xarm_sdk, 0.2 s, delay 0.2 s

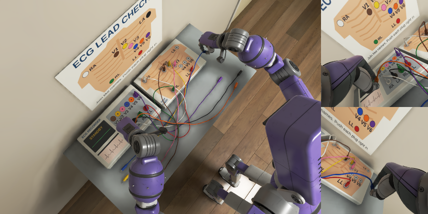R 608 -296 149, 1 -9 -100, 100 -2 1, 1, tips 14 36 124, 16 58 125, 7 45 63, -10 43 56. L 614 202 163, 9 8 -99, -99 10 -8, 1, tips 14 -36 124, 16 -58 125, 6 -45 63, -10 -43 56. Base. Camera 401 243 1054, 20 -21 -96, -75 -66 -1
right.set_servo_cartesian([608.3, -295.9, 148.8, 179.3, 5.4, 88.6])
right.set_gripper_position(4)
right.move_thumb(13.6, 35.9, 124.4)
right.move_index(15.8, 58.0, 125.5)
right.move_middle(6.8, 44.8, 62.9)
right.move_ring(-10.0, 42.7, 55.9)
left.set_servo_cartesian([614.0, 201.5, 163.2, -175.4, 5.2, -95.5])
left.set_gripper_position(7)
left.move_thumb(13.8, -35.7, 124.1)
left.move_index(16.1, -58.2, 125.1)
left.move_middle(6.4, -44.6, 62.8)
left.move_ring(-9.9, -42.7, 56.2)
base.move(0.0, 0.0, 0.0)

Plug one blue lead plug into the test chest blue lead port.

right.set_servo_cartesian([636.9, -264.6, 148.4, 179.9, -12.6, 90.0])
right.set_gripper_position(0)
right.move_thumb(15.0, 45.7, 121.4)
right.move_index(17.2, 48.9, 122.4)
right.move_middle(6.7, 44.9, 62.9)
right.move_ring(-10.0, 42.7, 55.8)
left.set_servo_cartesian([668.3, 151.3, 163.4, -176.6, -12.5, -93.5])
left.set_gripper_position(0)
left.move_thumb(15.8, -49.7, 118.9)
left.move_index(18.8, -43.9, 119.1)
left.move_middle(6.2, -44.6, 63.4)
left.move_ring(-9.8, -42.7, 56.1)
base.move(0.1, 0.1, 0.0)
